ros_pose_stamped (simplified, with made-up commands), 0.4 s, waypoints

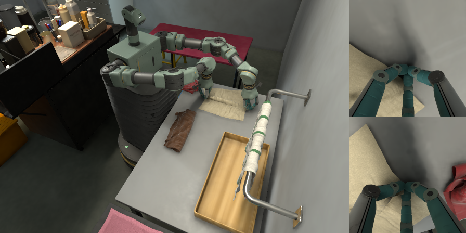R 420 153 796, 0 0 -100, -67 74 0, 1, tips 0 -14 145, 4 -1 147, -6 0 147. L 697 212 796, 21 5 -98, 95 20 22, 0, tips 0 7 147, 8 -1 147, -8 -3 146. Base. Camera 935 -808 1769, -43 53 -73, 81 59 -4
right_pose: {position: {x: 0.4197, y: 0.1529, z: 0.7957}, orientation: {x: -0.361, y: 0.933, z: 0.001, w: 0.001}}
right_gripper: {position: 0.0007}
right_thumb: {thumb_x: 0.0000, thumb_y: -0.0144, thumb_z: 0.1449}
right_index: {index_x: 0.0041, index_y: -0.0006, index_z: 0.1475}
right_middle: {middle_x: -0.0064, middle_y: -0.0001, middle_z: 0.1471}
left_pose: {position: {x: 0.6968, y: 0.2123, z: 0.7956}, orientation: {x: 0.626, y: 0.772, z: 0.085, w: 0.068}}
left_gripper: {position: 0.0000}
left_thumb: {thumb_x: 0.0000, thumb_y: 0.0072, thumb_z: 0.1467}
left_index: {index_x: 0.0077, index_y: -0.0014, index_z: 0.1468}
left_middle: {middle_x: -0.0077, middle_y: -0.0034, middle_z: 0.1463}
base: {forward: 0.0000, left: 0.0000, turn_left: 0.000}

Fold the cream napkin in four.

right_pose: {position: {x: 0.4233, y: 0.1530, z: 0.7923}, orientation: {x: -0.360, y: 0.933, z: 0.000, w: 0.001}}
right_gripper: {position: 0.0000}
right_thumb: {thumb_x: 0.0000, thumb_y: -0.0122, thumb_z: 0.1440}
right_index: {index_x: -0.0073, index_y: -0.0035, index_z: 0.1415}
right_middle: {middle_x: 0.0037, middle_y: -0.0019, middle_z: 0.1422}
left_pose: {position: {x: 0.6935, y: 0.2116, z: 0.7907}, orientation: {x: 0.626, y: 0.773, z: 0.082, w: 0.067}}
left_thumb: {thumb_x: 0.0000, thumb_y: 0.0049, thumb_z: 0.1446}
left_index: {index_x: 0.0022, index_y: -0.0031, index_z: 0.1449}
left_middle: {middle_x: -0.0037, middle_y: -0.0025, middle_z: 0.1444}
base: {forward: 0.0001, left: 0.0000, turn_left: 0.000}
